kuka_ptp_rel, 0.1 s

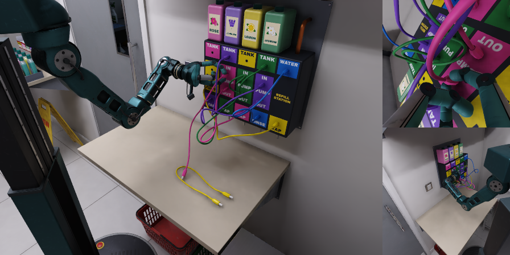R joints -38 27 99 -91 -91 -44, 611 131 1288, 97 -23 -8, 22 97 -10, 23, tips 0 29 106, 13 8 149, -12 7 149. Torso joints 823. Base. Camera 339 -815 1713, 12 82 -56, 99 -16 -2

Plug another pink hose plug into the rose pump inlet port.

PTP_REL {A1 0.02, A2 -0.04, A3 0.11, A4 0.02, A5 0.01, A6 -0.05}
GRIP(7.9)
